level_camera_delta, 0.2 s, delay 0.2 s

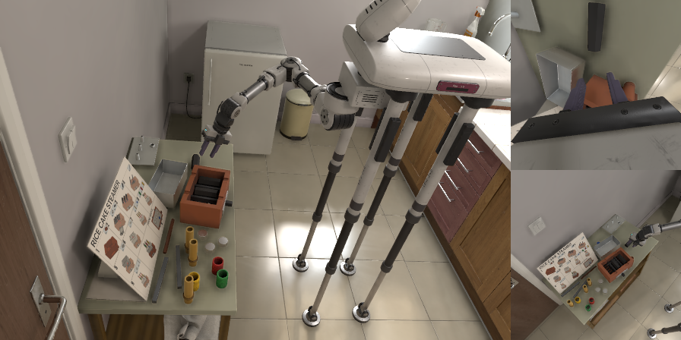R -83 996 1320, -36 92 -15, 85 39 36, 39. Base. Camera 1113, 8 62 78, 99 -12 0

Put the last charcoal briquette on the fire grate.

R474554557496537514500 B500500500
